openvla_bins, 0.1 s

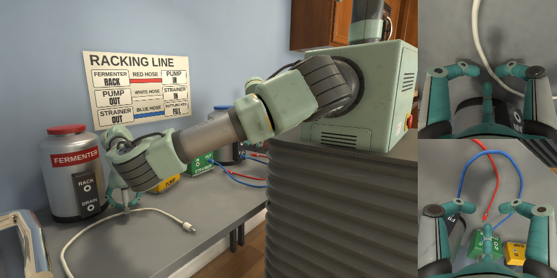R 195 27 992, 4 97 23, -72 19 -67, 44, tips 0 -30 133, 26 15 133, -26 15 133. L -272 231 775, 4 97 23, 39 20 -90, 30, tips 0 23 132, 20 -12 132, -19 -11 132. Base. Camera 410, -4 -97 -24

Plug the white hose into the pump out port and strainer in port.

128 128 128 128 128 128 80 128 128 128 128 128 128 128 128 128 128 131 129 128 127 127 45 128 128 128 128 128 128 128 128 128 128 128 128
